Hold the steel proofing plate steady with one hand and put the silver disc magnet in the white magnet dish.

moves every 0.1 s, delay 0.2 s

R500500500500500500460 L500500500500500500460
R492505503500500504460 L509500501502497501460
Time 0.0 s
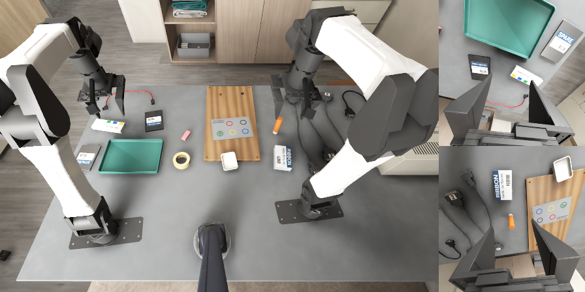C556 R554618352499600499401499488075 L412628363501600499401501488075

R480512507499500509460 L523499503504493502462
R469516514499500514460 L542499505506491502500
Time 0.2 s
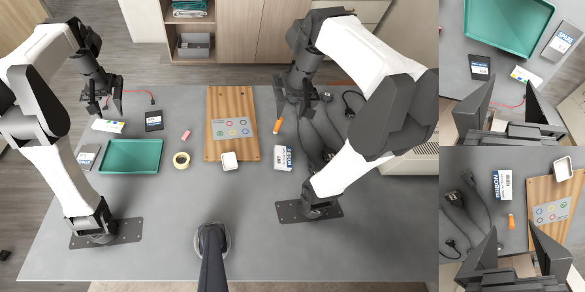C556 R554618352499600499401499488053 L412628363501600499401501488051

R459518523498500518467 L561498505508491502500
R454520528497499520500 L574498507509492502500
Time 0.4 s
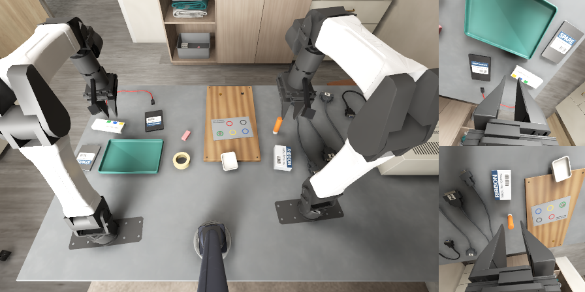C556 R553619353497600500401497488022 L414629363501600499401501486024

R453521531497499520500 L579499509509493502500
R454519532499498520500 L578500509508493502500
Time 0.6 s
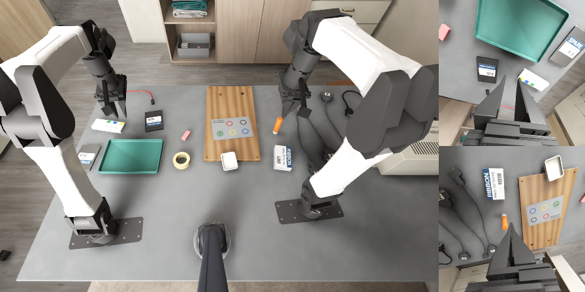C556 R548621355490600498401490488000 L423630363500600500401500485024

R454517533501498520500 L576501507507493503500
R455518532501497520500 L574501505506493503500
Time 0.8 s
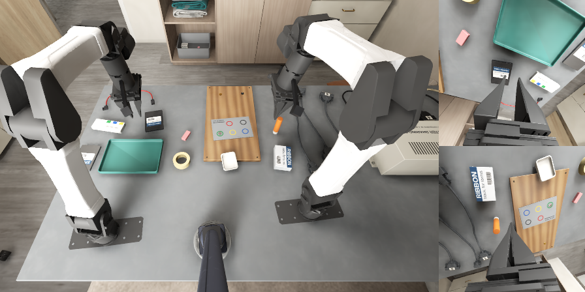C556 R543625358483598494402483487000 L434629364500600504401500485024

R456520531501496520500 L573501504505494504500
R458524530501496520500 L573503502505494504500
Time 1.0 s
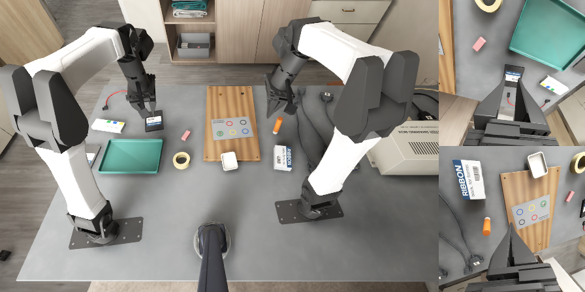C556 R539627361476597493404475487000 L445629363499600506401500485024

R460527528500496519500 L572505500504495504500
R464531525499497517500 L572507499504495504500
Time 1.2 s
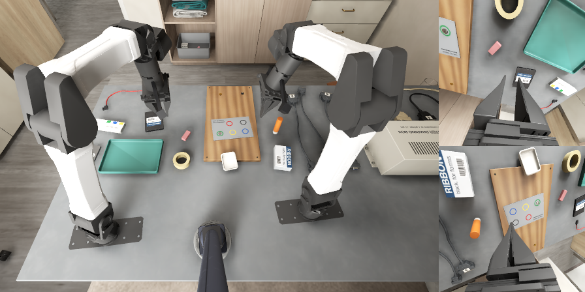C556 R534630364469595491406468486000 L456629364499600509401500485024

R467537520498499514500 L573509500504496504500
R472540516497500510500 L573517503505497503500
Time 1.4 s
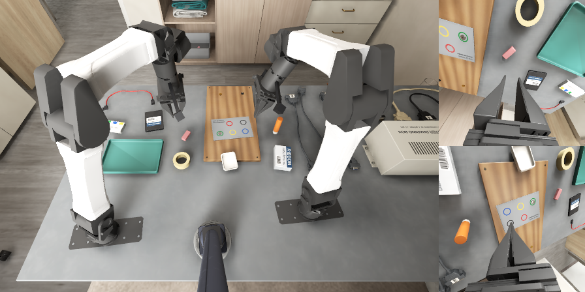C556 R530634367463592490409462486000 L467629364498599512401500486024

R476539512497501506500 L572526505505498501500
R481536506497501503500 L566536505504498500500
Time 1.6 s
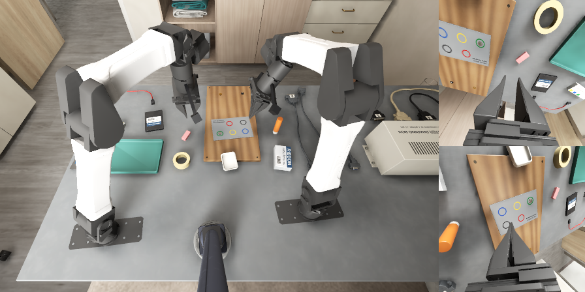C556 R526639370458590488411457486000 L478629364498599515401500486024

R485531502496501501500 L558544507504499499500
R488524499 L545548508503499500500
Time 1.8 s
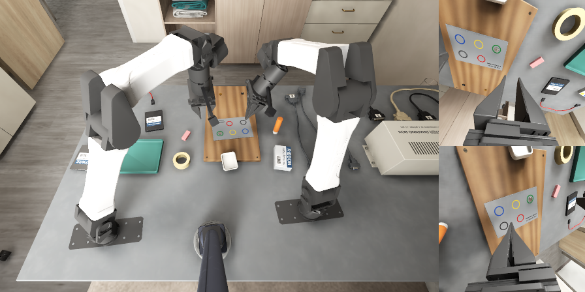C556 R524643372456589488412455486000 L489632364498598517401501487024

R491519497496500500500 L530549506501499501500
L518542503500499502500
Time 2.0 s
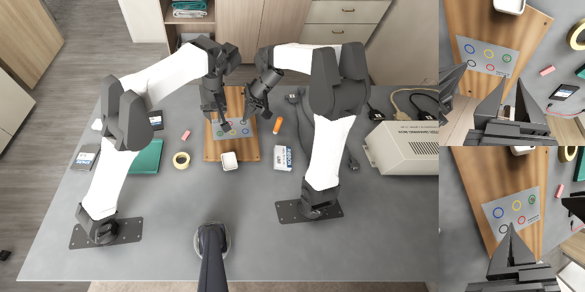C556 R522647372456589487412455487000 L497638364498598517401500488024

L509531501499499503500
L503522500
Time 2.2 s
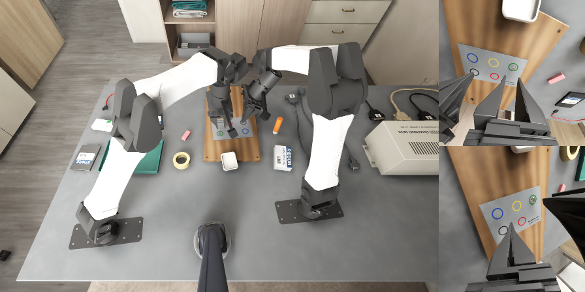C556 R521648372456589487412455487000 L501644364498599517401500489024

L501518498499500503500
hold
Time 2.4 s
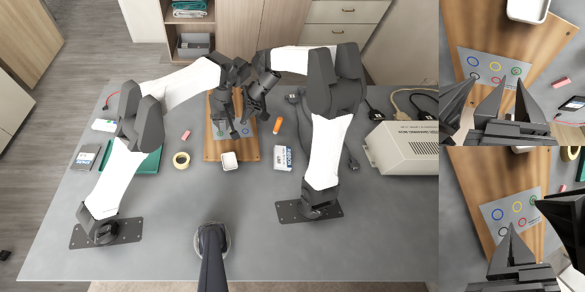C556 R521649372456589486412455487000 L502647364498599517401500488024

hold
L500514498
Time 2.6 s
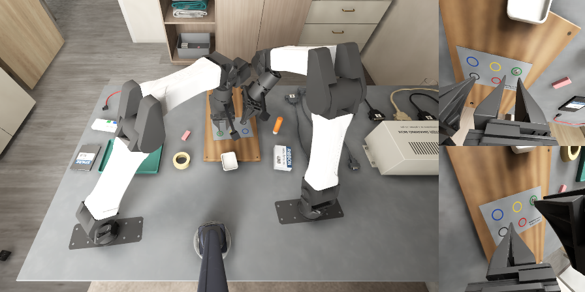C556 R521649372456589486412455487000 L502647364498599517401500488024

R493507498499501502500 L496508501499501501500
R489506499502501503500 L492506503498503499500
R486511502505501503500 L491516505497505499500
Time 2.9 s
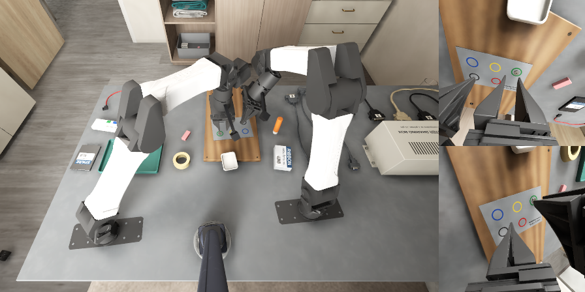C556 R521649372456589486412455487000 L502647364498599517401500488024

R485515504506501504500 L492526505496507500500
R488520502504501503500 L494525507
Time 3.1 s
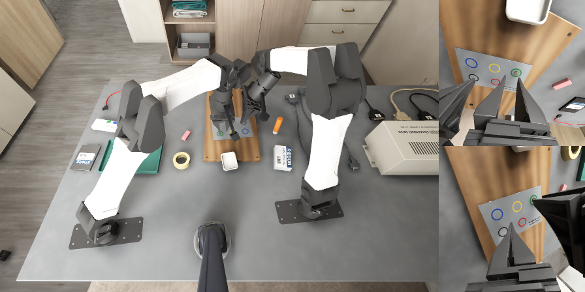C556 R521650372456589487412455487000 L502648364497599516401499489024

R493523500500501501500 L496520506499504499500
R501526498498501498500 L498517503
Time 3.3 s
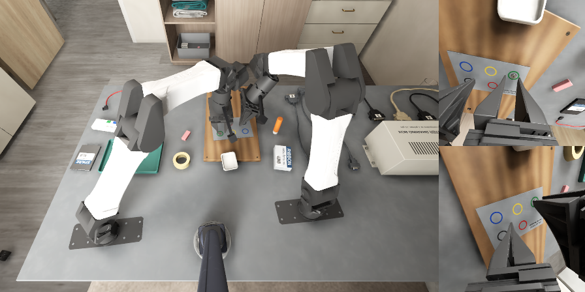C556 R519652372456589488412454486000 L500651365497599514400498491024

R508530496497500494500 L498515500
R517537494497500489500 L498511499498501500500
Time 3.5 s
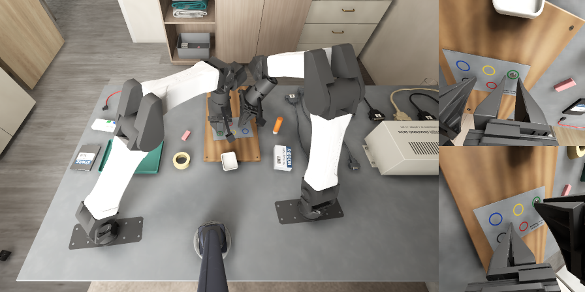C556 R519654372455589489412454485000 L500652366498599515400499493024

R524542494497499485500
R525544494497499484500 L498507499
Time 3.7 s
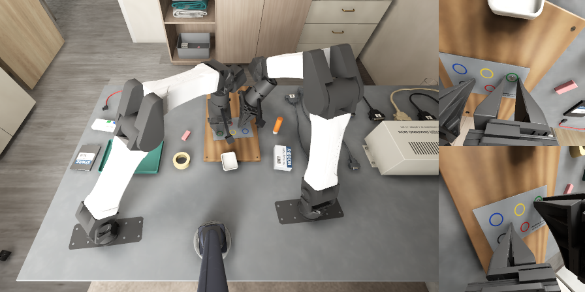C556 R518655372455589489412454485000 L500653365498599514400499493024

hold
R524543493
hold
L498507499499500500476
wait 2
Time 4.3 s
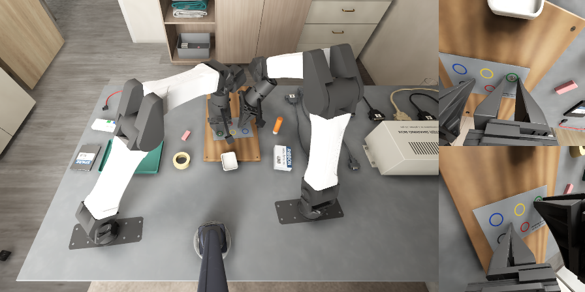C556 R519656372456589489412455485000 L499653365498599514400499493024

hold
L499506499
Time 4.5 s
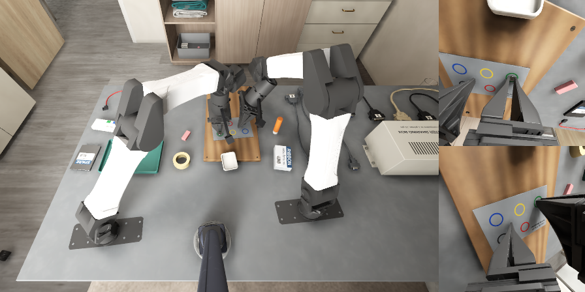C556 R519656373456589489412455485000 L499653365498599514400499493010

L500500499
L502491499
L505479501506498499500
L509467501514495498500
L515460493521492496500
